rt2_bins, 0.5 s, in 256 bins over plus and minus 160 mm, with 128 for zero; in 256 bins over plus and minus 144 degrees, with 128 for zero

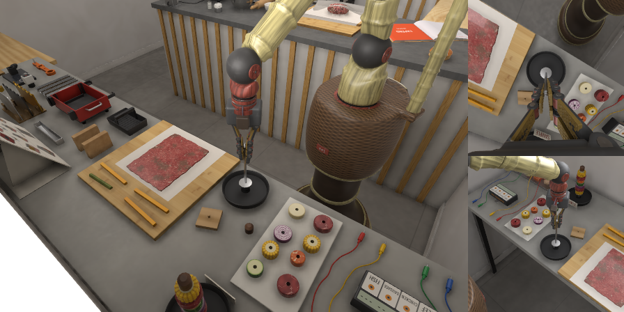R 625 5 182, 0 0 -100, -70 71 0, 7. Base. Camera 1024 493 759, -43 -59 -68, -78 62 -4

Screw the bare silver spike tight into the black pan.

0 129 122 128 128 128 71 255 128 128 128
